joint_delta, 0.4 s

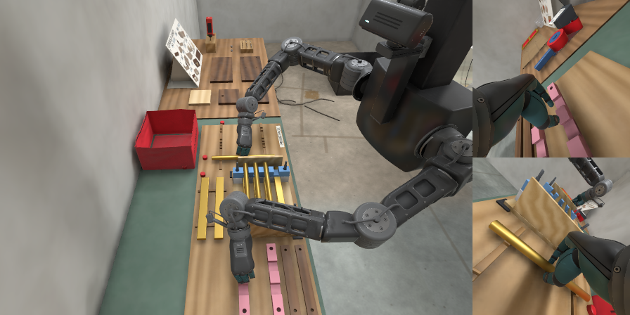R joints 89 71 -109 108 115 -34 -60, 504 -251 813, 20 5 -98, 26 96 11, 11, tips 15 28 124, 15 65 126, 6 44 74, -10 40 66. L joints 76 19 -77 54 41 -108 100, 668 261 850, -16 5 -99, -26 -97 0, 11, tips 15 -28 124, 15 -65 125, 6 -43 74, -10 -40 66. Torso joints 253. Base. Camera 780 605 1698, -19 -68 -70, -96 29 -1

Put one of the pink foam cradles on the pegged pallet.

R500501500500500499500489t501513497i502485496m500500497r500501497 L500500500500500500500501t500500500i499499500m500500499r500500500 B500500500
